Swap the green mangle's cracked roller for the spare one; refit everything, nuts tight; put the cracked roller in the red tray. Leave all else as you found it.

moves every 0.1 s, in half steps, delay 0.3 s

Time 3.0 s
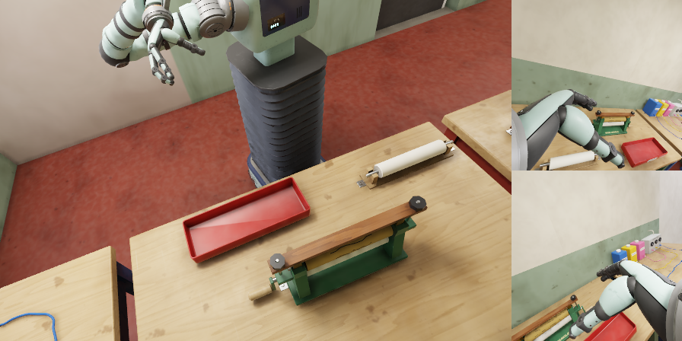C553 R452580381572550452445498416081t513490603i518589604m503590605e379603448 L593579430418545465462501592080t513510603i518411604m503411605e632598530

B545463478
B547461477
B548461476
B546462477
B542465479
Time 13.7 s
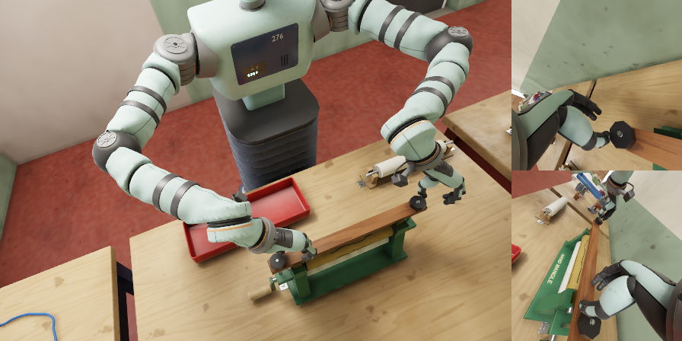C553 R498649304500600499600500493035t518516604i519564605m503564605e414600343 L578649331501600499405501532033t511481603i517435606m503436605e596604402

R509498466500510500500t493499500 L497498464500512500500t507501500
R524498472500510500500t493503500 L514498468500512500500t508497500
R535496487500510500500t494506500 L528498482500510500500t505495500
R537494505498512500500t496508500 L536498497500510500500t503494500
R531494522498512500500t500510500 L532496514498510500500t501494500
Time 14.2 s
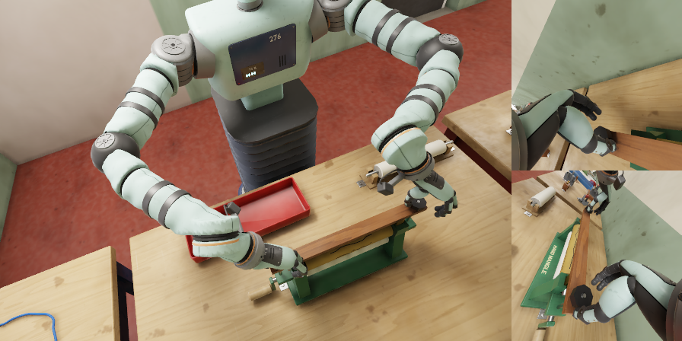C553 R494649295500600501599500483046t517505604i519564605m503564605e414600343 L573649323501600500409500542045t512493604i517435606m503436605e591606398

R523494535500510498500t504509500 L524494529498512500500t498494500
R508494539500510498500t508507500e488482502 L511496537500512500500t494495500
R489494540500512500500t511502500e477480505 L496496541500512500500t492499500
R474496530500512500500t511496501 L479498535500512500500t490504500
R462498514500512500500t508491501 L463498523500512500500t492509501
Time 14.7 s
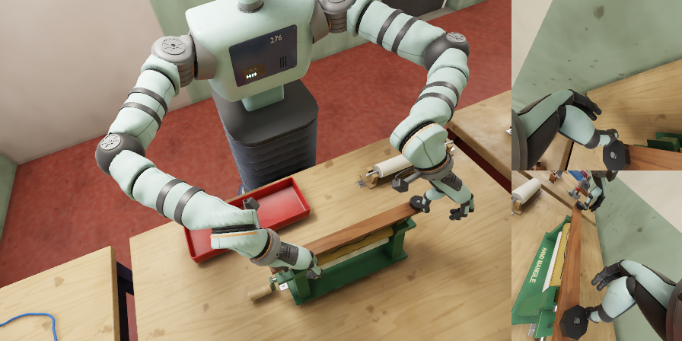C553 R501649297501600500596500474033t506519603i519564605m503564605e418599342 L580649324500600500414500551034t522482604i517435606m503436605e595607402

R459500494500512500500t504489501 L456498502502512500500t495512501
R466500476500512500500t500488501 L457498484502510500500t499512501
R481500464500510500500t496490501 L470498470500510500500t503510501
R496500460500510500500t494493501 L486500462500510500500t507504501
R513500466500510500500 L505500465500510500500t509499501
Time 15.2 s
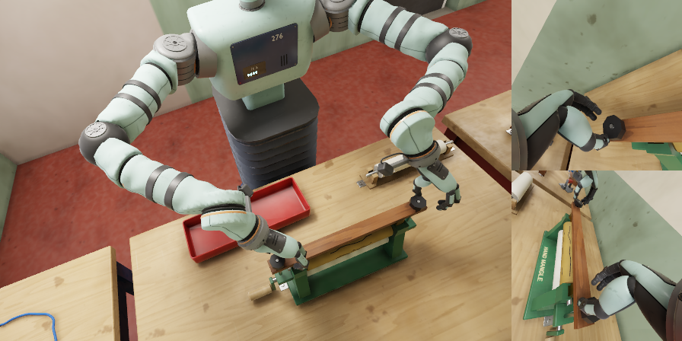C553 R495648300500600500593500463034t522517603i519564605m503564605e410595344 L574648329501600500420501560036t506484603i517435606m503436605e598607405

R529498478500510500500t492505501 L520498473500512500500t508494501
R538496495500512500500t493510500 L533498487500512500500t506491500
R538496513500512498500t497513500 L537498505498510500500t502489500
R529494518498508498500t502514500 L528496512498506500500t499490499
R516494516t508511500 L514496512t494492499
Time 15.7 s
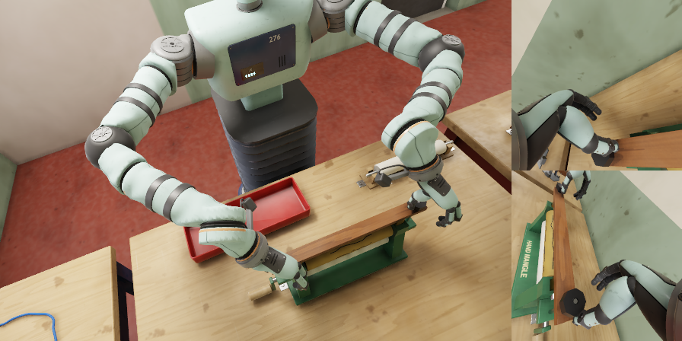C553 R496649292500600500589500454049t512502604i519564605m503564605e414595343 L573648320501600501426500568046t516495605i517435606m503436605e594608401

Rt510506500 Lt493496499
Rt510502500 L501498506500502500500t493499500
Rt508499501 L499498504t494502500
Rt505497501 Lt496503501
Rt502496501 Lt497504501
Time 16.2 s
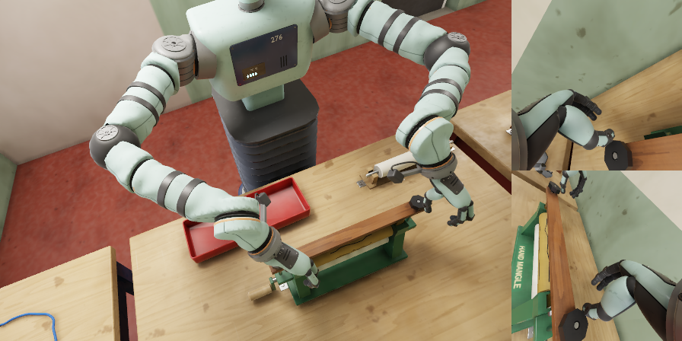C553 R501648293501600500587499450032t512519603i519564605m503564605e417594342 L578648321501600500429501570032t516481603i517435606m503436605e597608404

Rt501495500 Lt498505501
R499498506500502500500t500495500 L499498506t499505501
R500496516500506500500t499494500 L502496514500506500500t500506500
R499496524500510500500t498493501 L501496524500512500500t500507500
R490496532500514500500t498492501 L495496533500514500500t500508500
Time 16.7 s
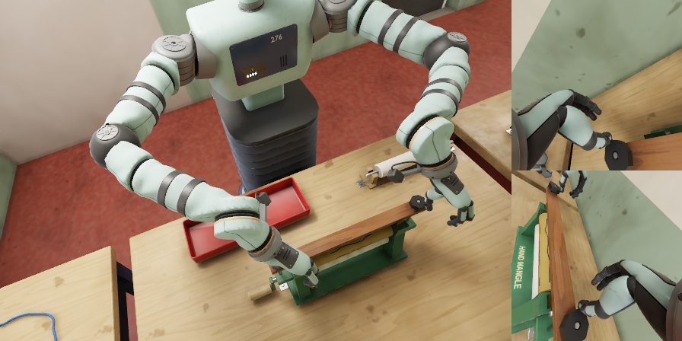C553 R501648294501600500587499450033t518518604i519564605m503564605e417594342 L578648321500600500429500571034t512482604i517435606m503436605e597609404

R478496531500518500500t498491501 L485496534500518500500t499510501
R464496519500518500500t498491500 L469496527500518500500t501512501
R458496504500518500500t497491500 L458498514500518500500t503511501
R460498485500518498500t496495500e485490506 L455498494500518500500t504508500
R472498472500518500500 L462498477500518500500t506504500
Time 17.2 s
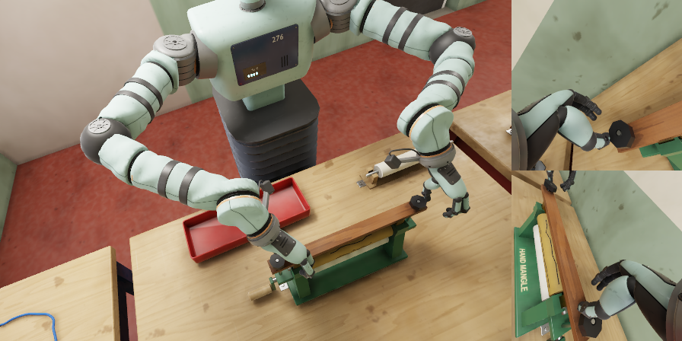C553 R499648299500600500580500440037t517514605i519564605m503564605e414591343 L578648327500600500439500579035t510483604i517435606m503436605e602609409

R489498463500518500500t499503500 L479498469500518500500t503498500
R507496465500518500500t500505500 L498498468500518500500t501494500m500499500
R521496477500518500500t501507500 L512496474500520502500t499494500
R531496490500518500500t502509500 L526496482498518502500t498494500
R535494505498518500500t504510500 L532498498498518500500t497494500
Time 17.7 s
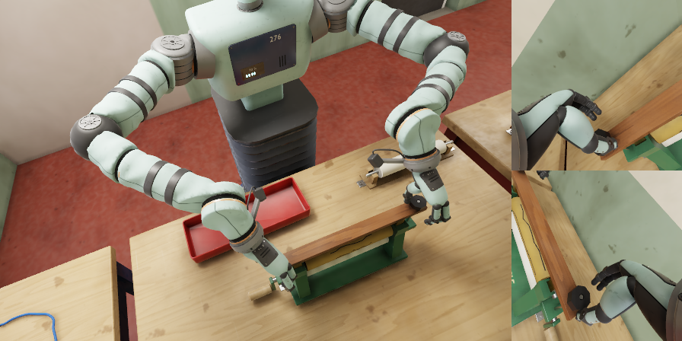C553 R491648293501600500568500427045t513506605i519564605m503564605e411589344 L569648322501600500453500588044t515492604i517435606m503436605e599610407

R533494522498520500500t508509500 L534498513498518500500t494494500
R525496537500520500500t511504500 L530498530500518500500t492498500
R506498546500518500500t509497500 L518498544500520500500t492503500
R485496553498518500500t505495500 L498498555500520500500t494508501
R470494545500518500500t499496500m500501500 L479498551500518500500t497510501
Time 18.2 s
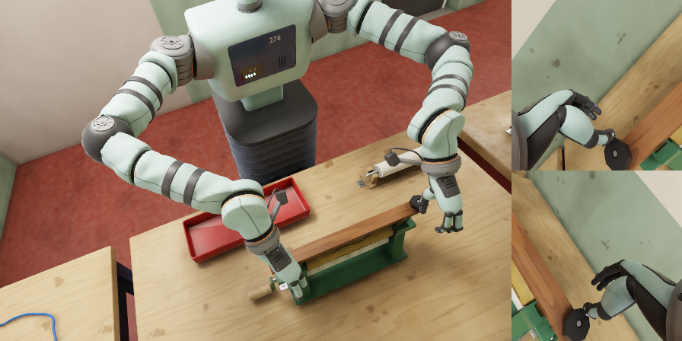C553 R498648291501600500554500416031t512521604i519564605m503564605e418588342 L575648319500600500469500595031t517479604i517435606m503435605e601611409

R462498519500516500500t496497501 L466496529500514500500t500506501
R465500499500510500500t494503501i499496500m500496500 L465498507500510500500t502496500i500504500m501504500
R481500495502504500500i499495500m500495500 L479498497t503494500i500506500m501505500
Rt498505500i499495500m500495500 L494498497t502494500i500506500m500505500
Ri500499500 Lt501498500i500505500m500505500
